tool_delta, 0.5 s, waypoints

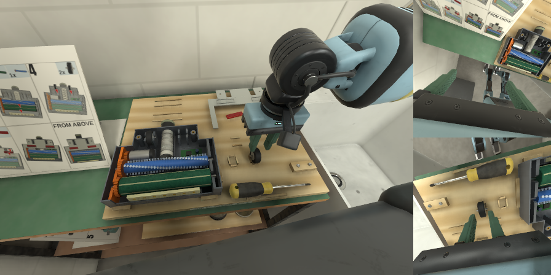R 132 325 230, 0 100 1, -99 0 -12, 28. L -321 101 94, 0 100 0, 98 0 21, 110. Base. Head -12 52. Camera 412, 0 79 62, 100 0 0

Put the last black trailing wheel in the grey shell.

R500500526501502501500 L500500500 B500500500
